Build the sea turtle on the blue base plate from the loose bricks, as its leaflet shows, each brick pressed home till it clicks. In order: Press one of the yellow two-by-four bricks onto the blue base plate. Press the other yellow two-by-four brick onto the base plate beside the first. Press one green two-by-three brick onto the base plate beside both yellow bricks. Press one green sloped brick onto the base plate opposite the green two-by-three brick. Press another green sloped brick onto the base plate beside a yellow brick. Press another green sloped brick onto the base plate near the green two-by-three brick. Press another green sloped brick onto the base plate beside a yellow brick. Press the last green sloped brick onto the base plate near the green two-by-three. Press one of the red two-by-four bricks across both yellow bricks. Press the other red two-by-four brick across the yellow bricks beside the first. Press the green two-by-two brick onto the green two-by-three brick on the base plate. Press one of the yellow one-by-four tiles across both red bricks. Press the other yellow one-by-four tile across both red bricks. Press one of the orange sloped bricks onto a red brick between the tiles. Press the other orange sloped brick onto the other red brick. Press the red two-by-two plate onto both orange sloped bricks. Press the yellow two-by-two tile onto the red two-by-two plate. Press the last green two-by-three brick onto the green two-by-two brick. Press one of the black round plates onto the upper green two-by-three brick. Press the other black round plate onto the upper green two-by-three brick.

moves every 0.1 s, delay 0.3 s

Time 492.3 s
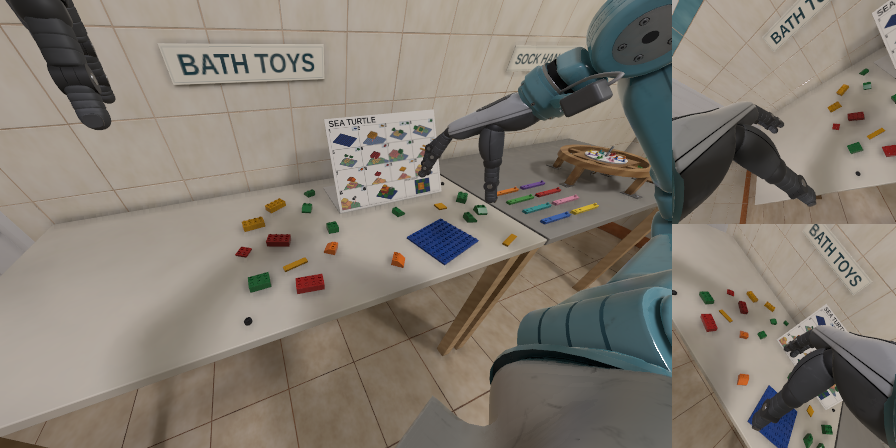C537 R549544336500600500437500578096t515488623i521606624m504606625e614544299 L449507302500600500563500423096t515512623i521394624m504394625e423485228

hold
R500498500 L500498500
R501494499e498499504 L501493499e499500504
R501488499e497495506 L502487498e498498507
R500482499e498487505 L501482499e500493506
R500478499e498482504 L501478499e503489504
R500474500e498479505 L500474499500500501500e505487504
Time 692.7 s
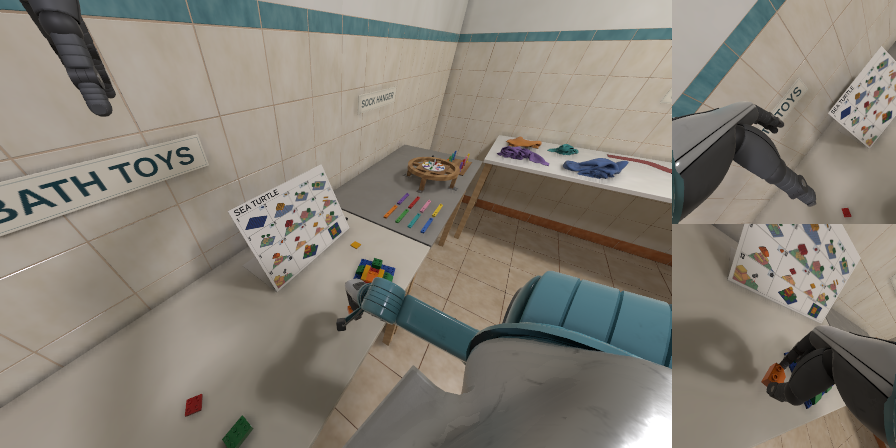C537 R511640338500600501472499596015t515526624i515567625m507544563e583605281 L437508316500600500563500423096t515512623i521394624m504394625e420503249

R521490539500471500500
R521497538499471500500e516454528
R521501538499471500500e506461528
R519504534500474501500e497475524
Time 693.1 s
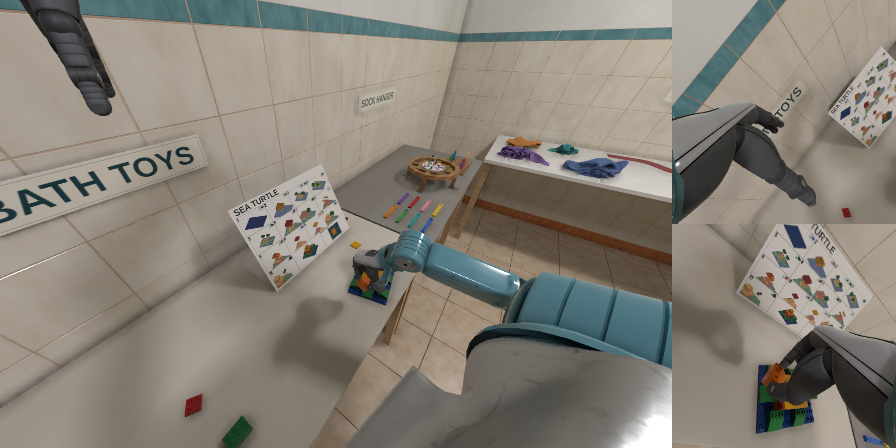C537 R520630353501600500436500577015t515526624i515567625m507544563e597587297 L437508316500600500563500423096t515512623i521394624m504394625e420503248

R515507528500479501500e491492518
R510509518500486500500e490503511
R505510509500493500500e493506505
R501507503
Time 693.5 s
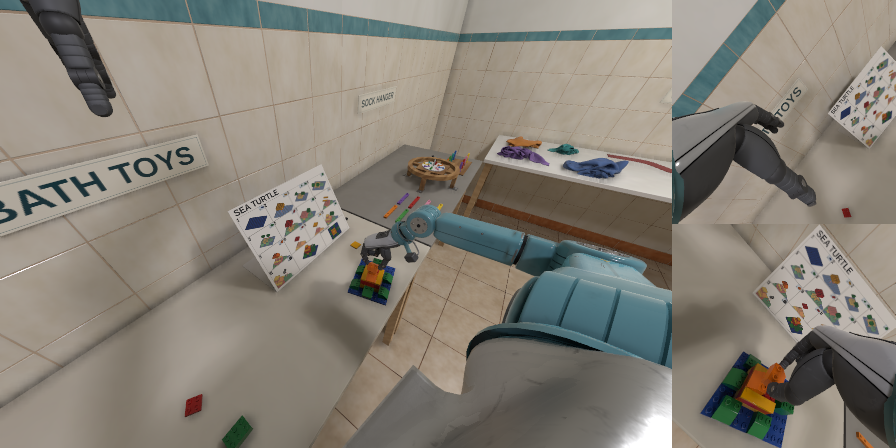C537 R529631370500600500410500543015t515526624i515567625m507544563e599571310 L437508316500600500563500423096t515512623i521394624m504394625e420504248

hold
hold
R500500499
hold
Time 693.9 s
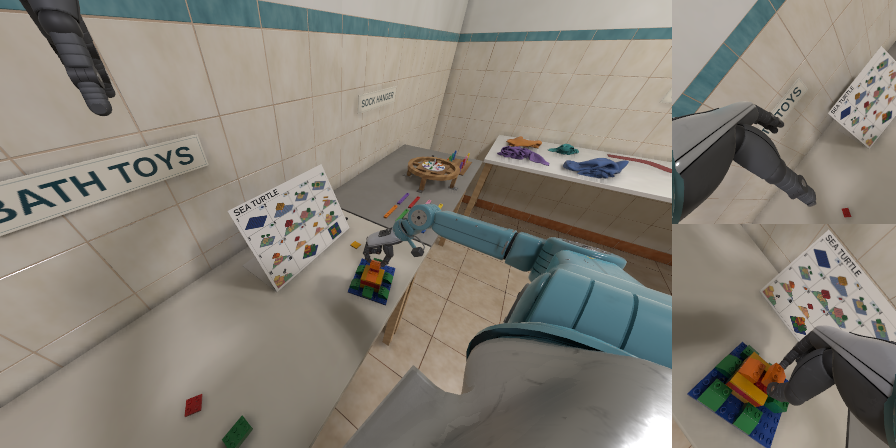C537 R530633373500600500407500537015t515526624i515567625m507544563e597572312 L437508316500600500563500423096t515512623i521394624m504394625e420503248

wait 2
R500503500501499500500
R501506499
R501510499500499500500
R500511500
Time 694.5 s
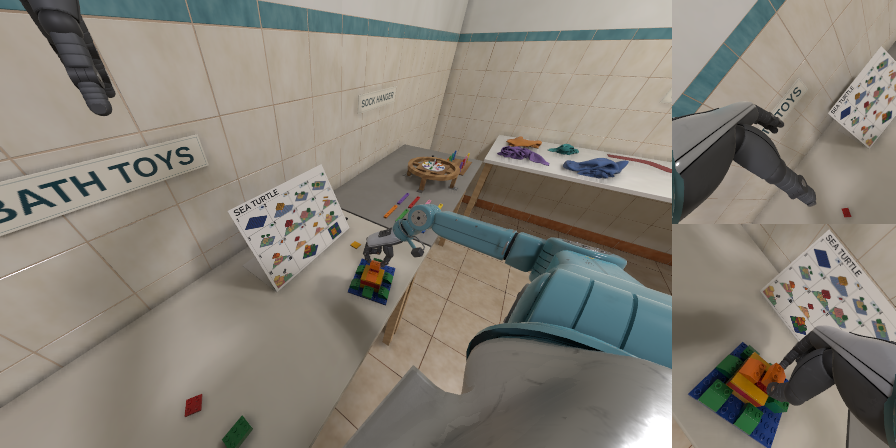C537 R530633373500600500407500537015t515526624i515567625m507544563e597572312 L437508316500600500563500423096t515512623i521394624m504394625e420503248

R500508501
R500505500
R500504499t500514496m500501500
R500503499
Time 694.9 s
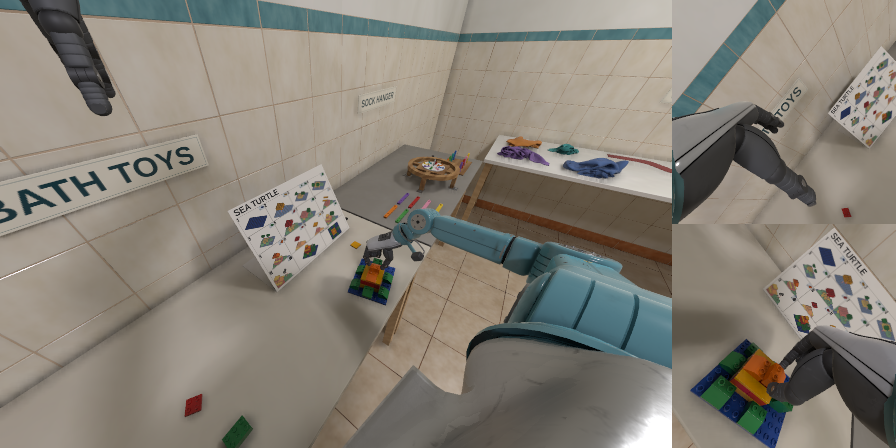C537 R531637372500600500407500536015t515526624i515567625m507544563e596574311 L437508316500600500563500423096t515512623i521394624m504394625e420503248

hold
R499501501
hold
R499501500
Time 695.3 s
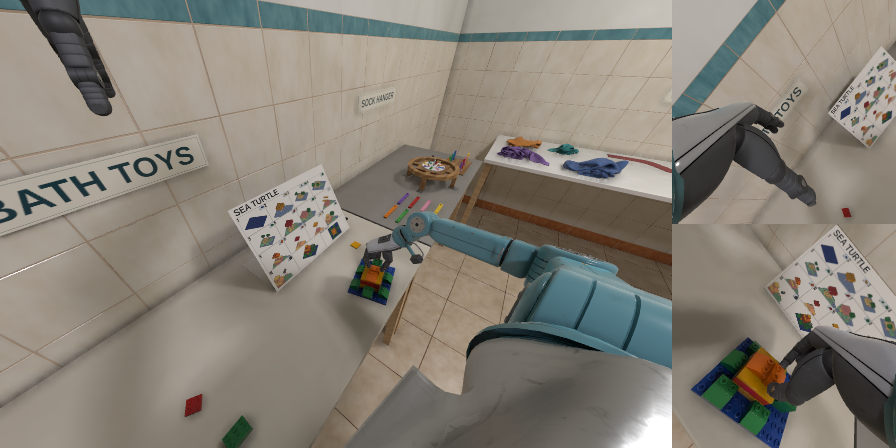C537 R530639372500600500407500536015t515526624i515567625m507545563e596575311 L437508316500600500563500423096t515512623i521394624m504394625e420503248

R499501500
hold
hold
hold
